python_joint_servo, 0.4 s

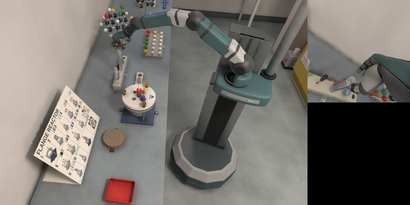R joints 94 54 60 27 -6, 18 -755 236, -7 -4 -100, 2 -100 3, 23, tips 15 21 124, 15 74 125, 6 43 74. Torso joints 700. Base. Camera 1177 -126 1173, -64 -20 -74, -35 93 5
arm.servo_j([1.641, 0.943, 1.050, 0.464, -0.112])
arm.gripper.move(0.023)
arm.move_thumb(0.015, 0.021, 0.124)
arm.move_index(0.015, 0.074, 0.125)
arm.move_middle(0.006, 0.043, 0.074)
torso.move(0.700)
base.move(0.000, 0.000, 0.000)

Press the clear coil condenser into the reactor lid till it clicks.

arm.servo_j([1.646, 0.956, 1.028, 0.467, -0.117])
arm.move_index(0.015, 0.073, 0.125)
